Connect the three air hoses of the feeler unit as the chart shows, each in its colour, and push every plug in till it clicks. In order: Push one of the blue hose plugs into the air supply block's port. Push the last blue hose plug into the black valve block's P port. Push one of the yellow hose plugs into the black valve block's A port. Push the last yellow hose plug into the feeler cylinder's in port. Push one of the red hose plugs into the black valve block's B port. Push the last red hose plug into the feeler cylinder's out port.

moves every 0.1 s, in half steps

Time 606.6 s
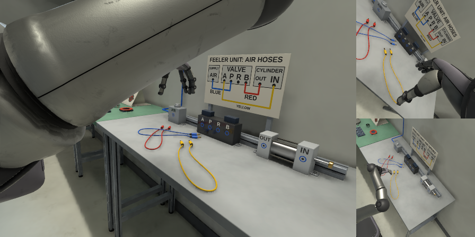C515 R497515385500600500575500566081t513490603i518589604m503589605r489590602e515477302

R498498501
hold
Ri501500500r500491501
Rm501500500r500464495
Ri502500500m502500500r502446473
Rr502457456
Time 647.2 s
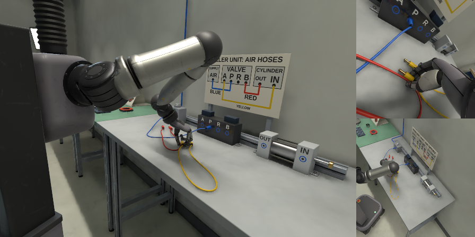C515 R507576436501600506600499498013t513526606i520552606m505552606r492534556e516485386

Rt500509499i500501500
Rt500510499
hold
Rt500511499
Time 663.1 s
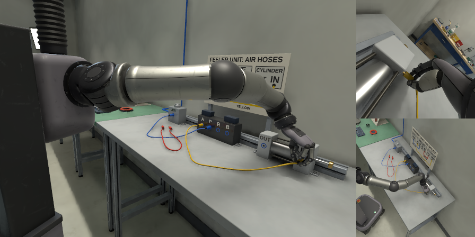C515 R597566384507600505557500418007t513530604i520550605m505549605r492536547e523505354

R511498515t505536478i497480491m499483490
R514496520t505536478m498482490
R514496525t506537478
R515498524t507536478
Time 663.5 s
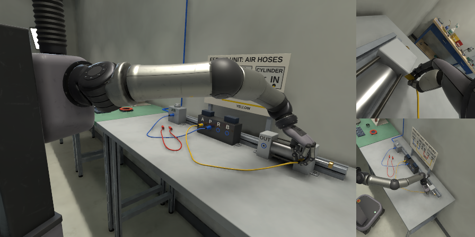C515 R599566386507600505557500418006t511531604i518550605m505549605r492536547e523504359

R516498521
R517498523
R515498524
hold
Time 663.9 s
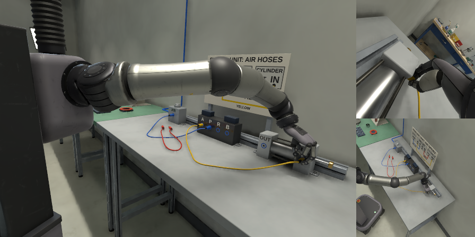C515 R601565387507600505556500417006t509531604i517551605m504549605r492536547e523503363

hold
hold
hold
R503498505t507528486i500482493m500485493
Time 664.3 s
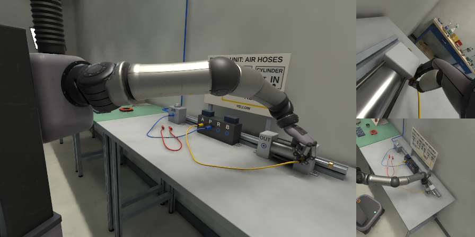C515 R601565387507600505556500417006t509531603i516551605m504550605r492536547e524503364

R497498499t502510497i501494499m500495498
R497500497t500499500i500501500m501500500
R494496496t501498500i500502500m502502500
R489482494t500497500i499503500m501503500
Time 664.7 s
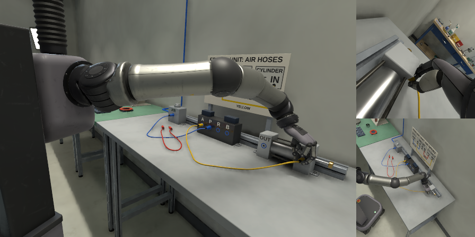C515 R601565387507600505557500418010t509529604i516553606m504551606r492536547e523503361

R480460489t500497500i499504500m500504500
R465432481498498501500t502494500i501505499m500505499r500499504
R447412485496496502500t503495500i503502499m501503499r500498505
R418418513497488503500r500498505
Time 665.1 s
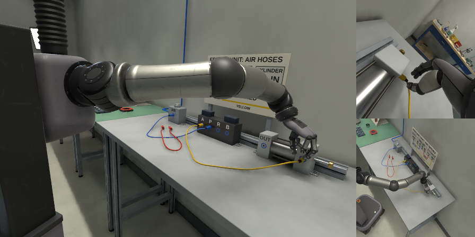C515 R597558385507600505558500418020t510524604i517557605m504556605r492534550e522504353

R394434551498482501500i502499500m501500500r500499504
R374460589498474501500t501499500i501499500r500500503
R363478614498470501500i501500500r500500503
R357492625498468501500
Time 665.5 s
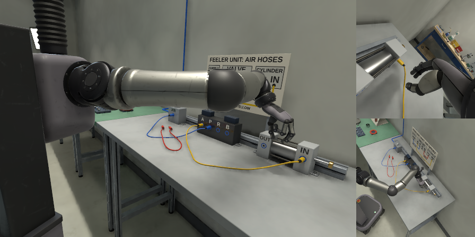C515 R580550395506600505566500425021t512522604i519556605m505556605r492534555e521509346

R354500629498466501500r500500501e506452537
R353504631499466503500e506440557
R353506631501466502500e504430575
R352506634501466502500e500424590
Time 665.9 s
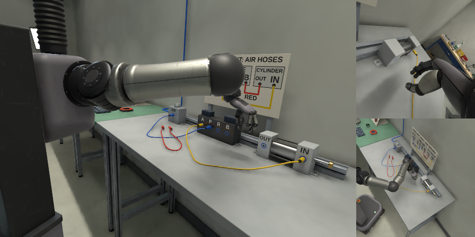C515 R559549415506600505578499438022t512522604i520556605m505556605r492533556e522500353

R352506634501466502500m500501500
R352506634499466503500
R352508634499464503500
R352508634499464503500
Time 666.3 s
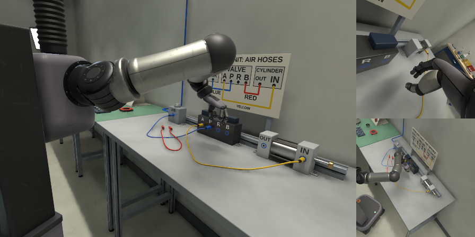C515 R538550435505600506588498452022t512522604i520556605m505557605r492533556e520489370

R350508633500464504500
R350508633500466504500
R350508633501466502500
R350506633501466502500e431492637
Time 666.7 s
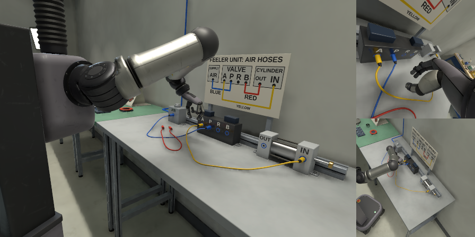C515 R517551455503600506595499469022t512522604i520556605m505557605r492533556e513482392

R352506632501464502500
R353508631501466502500
R358516627501466502500
R371540612501470502500
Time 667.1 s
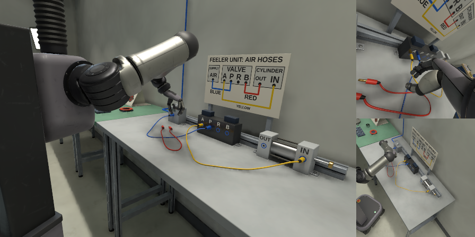C515 R495552476502600506599499486022t512522604i520556605m505557605r492533556e501483411

R393564593501474502500
R429578561
R460576534
R482554513
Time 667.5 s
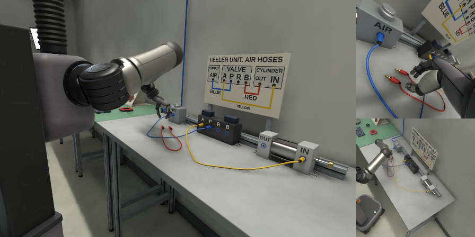C515 R482562488500600506600500497022t512522604i520556605m505557605r492533556e491489424

hold
hold
hold
hold
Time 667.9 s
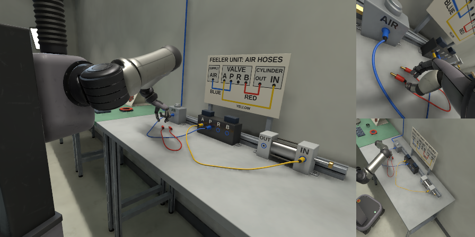C515 R481566488500600507600500498022t512522604i520556605m505557605r492533556e490491425

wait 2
R503512503500498500500
R505526506502496499500
R506540508502494499500
R505546506
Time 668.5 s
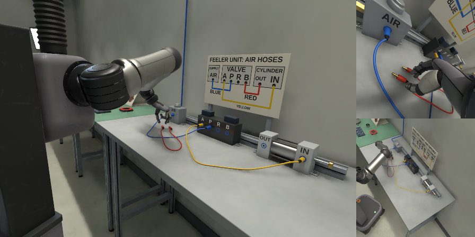C515 R482569489500600507600500499022t512522604i520556605m505557605r492533556e490493425

R504546505
R501540502
R498528501
hold
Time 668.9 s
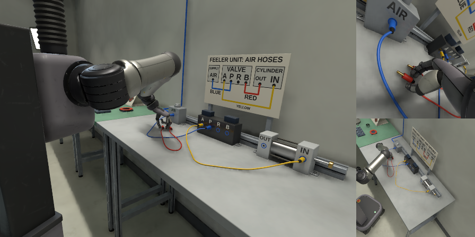C515 R483575490500600507600500500022t512522604i520556605m505557605r492533556e490497427

hold
hold
R499500498t501503500i500497500m500497500
Ri500496500m500496500
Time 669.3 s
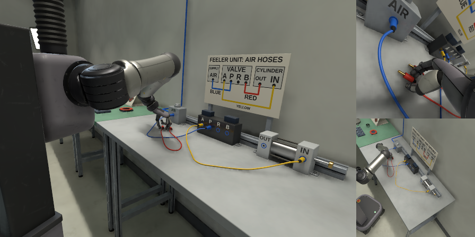C515 R483576490500600508600500500020t512523604i520555605m505556605r492533556e490497427

Rt500503500i500496500
Rt500503500i500496500m500496500
Ri500496500m500496500
Rt500502500i500496500
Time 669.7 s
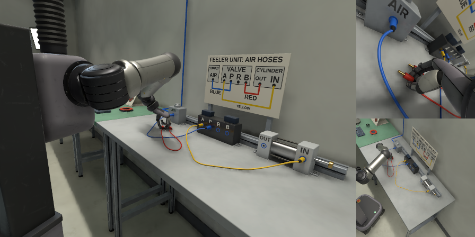C515 R483576490500600507600500500012t513526604i520550605m505551605r492533556e490497427

Rt500503501i500495500m500496501
Rt500498501i500501500m500496501
R497500499t500501500i500499500m500501500
Rt501508497i499496498m500499498r500500499
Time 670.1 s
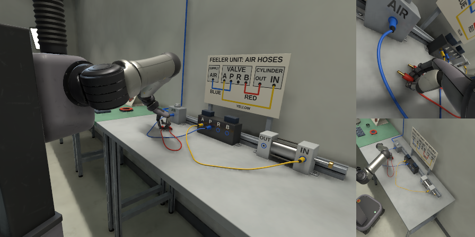C515 R483576490500600508600500500011t512525605i520549606m505549605r492533556e490497427

Rt502516494i499492497m500496497r500500497
Rt502518493i498491496m500493496
Ri498491497m499493497
Rr500500498
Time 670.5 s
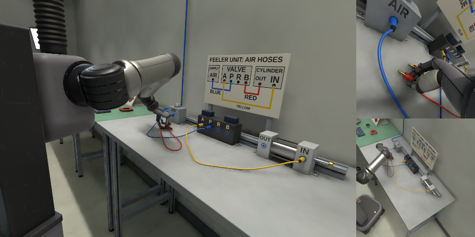C515 R483576490500600508600500500008t512529604i520549605m505549604r492534553e490497427

Rr500500498
R499496498m500493497r500500498
R499480498
R499458498t502516494i499490496r500500498
